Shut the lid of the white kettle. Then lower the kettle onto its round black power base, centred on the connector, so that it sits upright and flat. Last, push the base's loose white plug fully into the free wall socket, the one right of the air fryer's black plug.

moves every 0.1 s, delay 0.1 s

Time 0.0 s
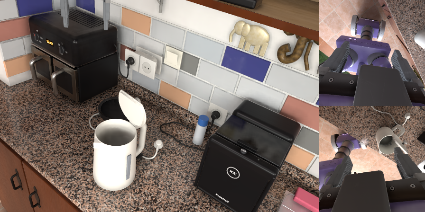C536 R457572431500600500599500514094e430517360 L354559410500600500599500514094e306513354

hold
R499504500500501500500
R498511500501503500500
R496523500502506500500
R494536500503509500500
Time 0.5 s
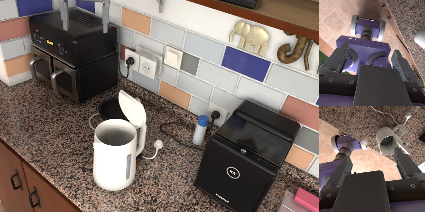C536 R456578431500600501600500509094e430517359 L354559410500600500599500514094e306513354

R492548502504512500500
R491557504504514500477
R490562506505515500500
R490562508505515500500
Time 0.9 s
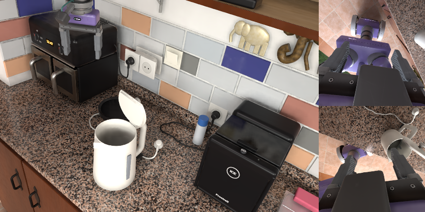C536 R452601432501600507599500489071e431518360 L354559410500600500599500514094e306513354

R492561512505516499500
R495560518506517499500
R498558525506517499500
R502554532506517498500
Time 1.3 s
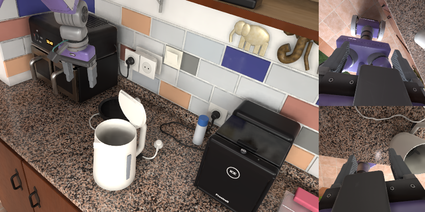C536 R450628439505599514594500465071e436523374 L354559410500600500599500514094e305513354

R506549539506517497500
R510544545505517497500
R514539549505517497500
R518535552505517497500
